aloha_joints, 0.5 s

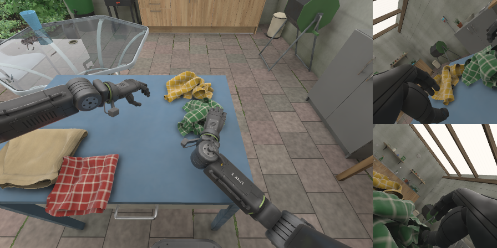R joints 16 13 -44 106 -57 -70 70, 561 -103 867, 71 -24 -66, 63 -21 75, 28, tips 13 19 104, 18 60 105, 3 59 105, -11 60 102, -23 62 91. L joints 77 60 -87 105 68 -22 15, 588 162 941, 33 -28 -90, -69 58 -43, 32, tips 13 -17 104, 18 -61 105, 3 -61 106, -11 -62 102, -23 -64 92. Torso joints 678. Base. Head 0 50. Camera 131 2 1344, 64 0 -77, 0 -100 0
[1.339, 1.042, -1.517, 1.830, 1.189, -0.382, 0.258, 0.40, 0.013, -0.017, 0.104, 0.018, -0.061, 0.105, 0.003, -0.061, 0.106, -0.011, -0.062, 0.102, -0.023, -0.064, 0.092, 0.276, 0.235, -0.776, 1.855, -0.995, -1.221, 1.218, 0.35, 0.013, 0.019, 0.104, 0.018, 0.060, 0.105, 0.003, 0.059, 0.105, -0.011, 0.060, 0.102, -0.023, 0.062, 0.091, 0.678, 0.000, 0.000, 0.000, 0.001, 0.871]

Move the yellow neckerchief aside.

[1.338, 1.042, -1.517, 1.829, 1.189, -0.382, 0.257, 0.40, 0.013, -0.017, 0.104, 0.017, -0.062, 0.106, 0.004, -0.061, 0.106, -0.010, -0.062, 0.102, -0.023, -0.064, 0.091, 0.243, 0.351, -0.730, 1.813, -1.016, -0.967, 1.352, 0.35, 0.013, 0.019, 0.104, 0.018, 0.060, 0.105, 0.003, 0.059, 0.105, -0.011, 0.060, 0.102, -0.024, 0.061, 0.092, 0.678, 0.000, 0.000, 0.000, 0.001, 0.869]
